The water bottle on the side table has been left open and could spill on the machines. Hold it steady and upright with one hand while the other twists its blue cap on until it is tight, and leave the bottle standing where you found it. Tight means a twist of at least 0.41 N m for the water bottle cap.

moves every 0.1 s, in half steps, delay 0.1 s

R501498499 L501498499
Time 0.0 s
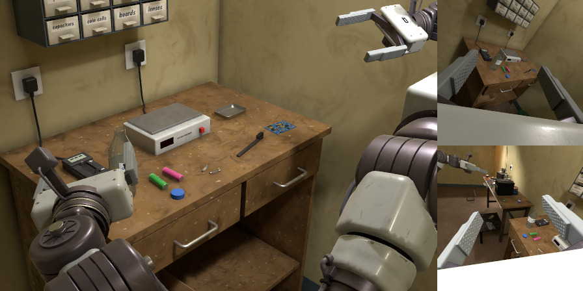C528 R571574509408507461462459583104e690601519 L456592410485507599595473516104e511625320

Re494508503
Re486524505
R504500499e477532508
Re476532509
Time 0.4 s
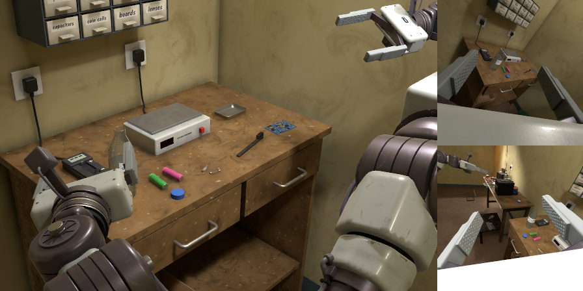C528 R571574509408507461462459583104e689603519 L456592410485507599595473516104e511625320

Re470534512
Re467534511
R501498499500500500460e464534511
R494506500500500497460e468518513 L503504506
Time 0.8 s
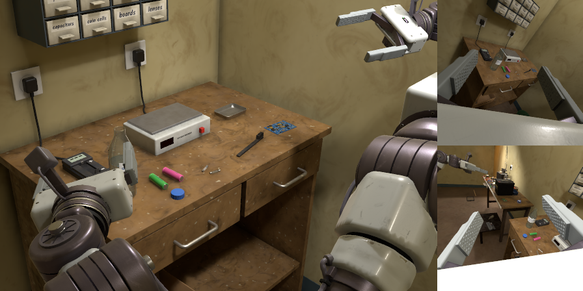C528 R571574509408507461462460583104e682611521 L456592410485507599595473516104e511625320

R482518501497502491460 L504512519499500501500
R462534503496504484464 L502522534498500504500
R446548504495506477500 L501532548497500506500
R435558506494506473500e466452540 L500540562496498504500
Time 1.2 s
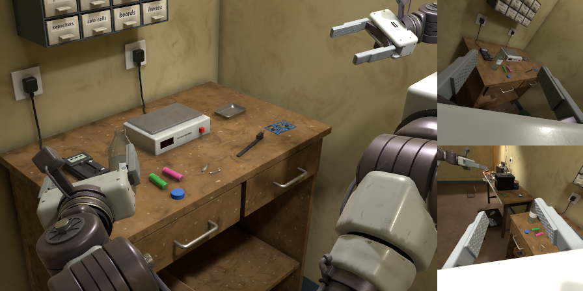C528 R564580510408515462460465584075e678611525 L456596416485508599595475516104e511626321

R426566508493508469500e433470548 L500546571496498504500
R422570510493512466500e405490550 L500550576495500507500
R420572508493514466500 L500552579495500507500
R420570508494514467500 L500552579495498507500
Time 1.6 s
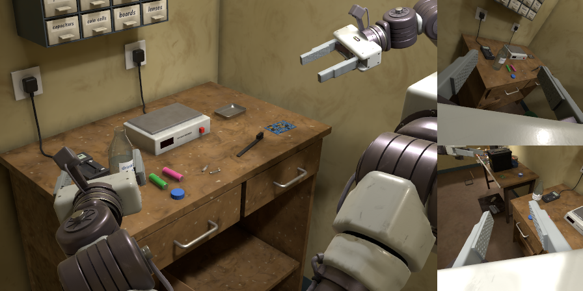C528 R548594511412534467459479589060e664604534 L456607432484511598596480518104e508630327

R420572508494516467500 L503554579495498507500
R422572507494518467500e393482523 L501552578494498505500
R421572505494518467500e403462519 L501552581494498505500
R420570508496520469500e403456513 L501552581495500507500
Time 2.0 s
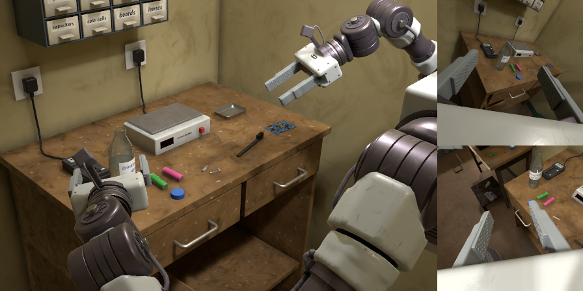C528 R530611513420554474466493594060e640604540 L455618450483514597597485520104e504635337

R422572510498522469500e399460506 L501554581495500507500
R422572510498522469500e395462499 L500556579493498507500
R422570510498522472500e396464490 L498554578493498507500
R423572511498524472500e388474479 L498556578495498507500
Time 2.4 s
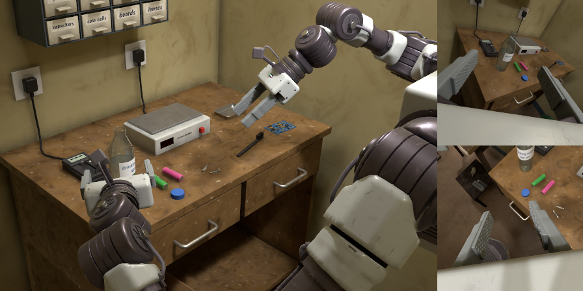C528 R512627515431571484479502598060e619595542 L454631468481518597597491521104e502642352

R425572510501526472500e387480469 L500558576495498507500
R426574508502526473500e387474460 L499560575494500505500
R429574509504526475500e387482449 L496562572494500505500
R433572510502526476500e386498436 L496562566495498507500
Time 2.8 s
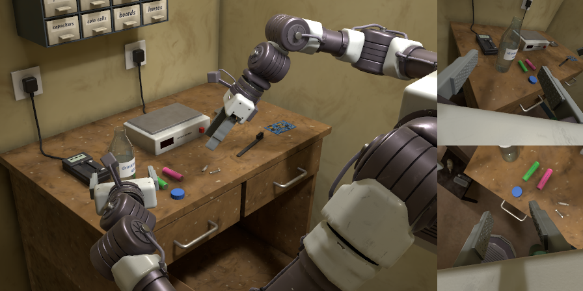C528 R495643517446584496498504600060e595589535 L453644485480520596598496521104e503647367

R443568509502524479500e398506431 L495556556495498507500
R457560507505520485500e417506437 L497546544496498504500
R473546503503512492500 L499534531
R486528499503506497500 L501520518
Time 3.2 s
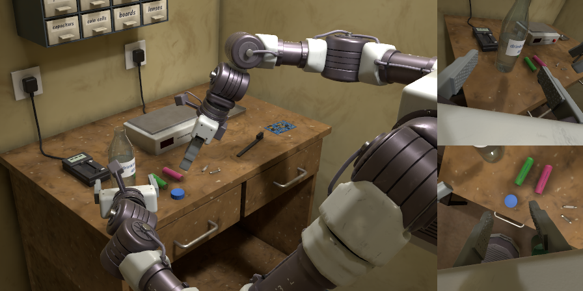C528 R483657519459591505514501599060e574589522 L452656497479522595598500522104e504650378

hold
R501500499
hold
hold
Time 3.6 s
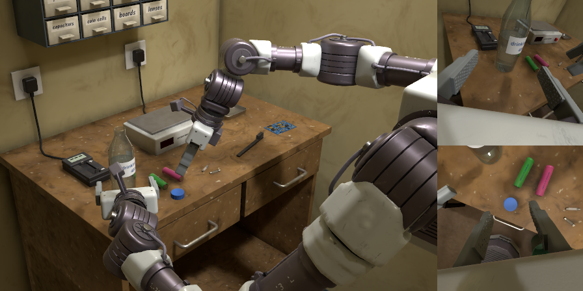C528 R482660520460591507516499599060e571590519 L452657498478522595598500522104e505651381

hold
L503498500
R506498497 L506496500
hold
hold
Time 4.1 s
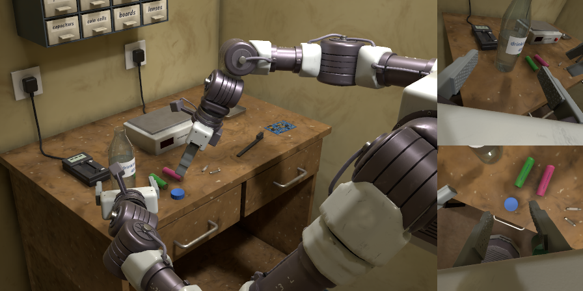C528 R482660519460591507516500599060e571590519 L452657498478522595597500522104e505651380

hold
R501510499499500499482 L498502513501500501500
R499522499 L495506530504500502500
R494536500 L492512548507500502500
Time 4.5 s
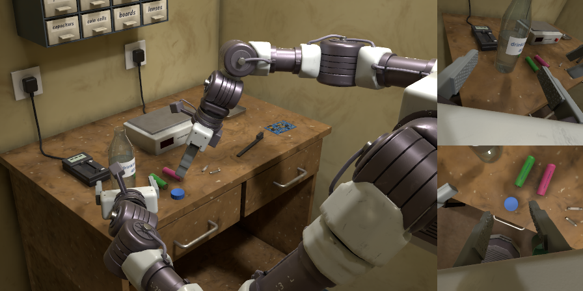C528 R482661519460592506516500599058e571590519 L451658500478522595597500522104e505650381

R491546503 L488514560507500502500
R490554501 L487514575507500502500
R492554500 L486510579508500503476
R494544500 L489508568e480462570
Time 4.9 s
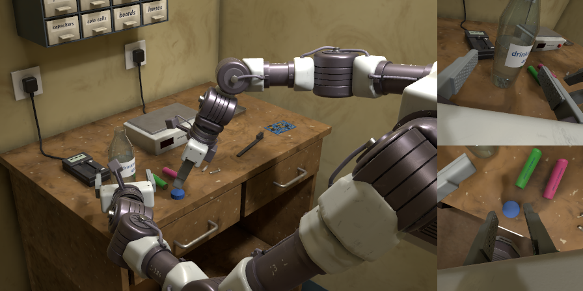C528 R479672519461592506515500599042e568595515 L448661515479516596598500522104e504648394

R496534498 L492504553e477458557
R499524499 L491502538e480462546
R501518499 L496502528e486470538
R503510500 L499500514e492480524
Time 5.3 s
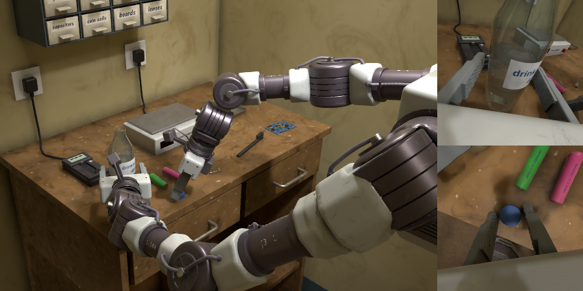C528 R478680519460592506516500599042e566599511 L445663526479514597598500522080e500641406

R504502499501500501500
R504500499
R504500499500500500486 L503498500500500500469
hold
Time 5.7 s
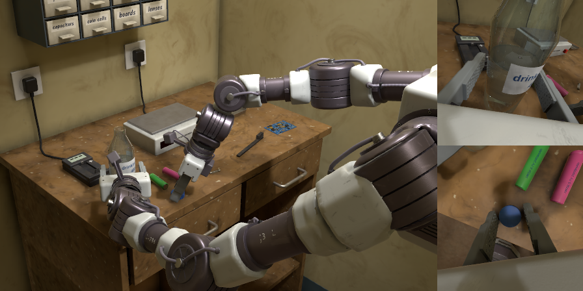C528 R478681519460591507516500599042e566600511 L445663527478514597598500522080e499639408

hold
hold
hold
hold
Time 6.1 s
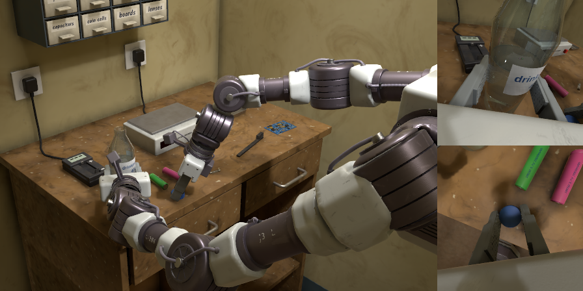C528 R478681519460591507516500599033e566600511 L445663527478514597598500522059e499639408

R504498499500500500494
hold
hold
hold
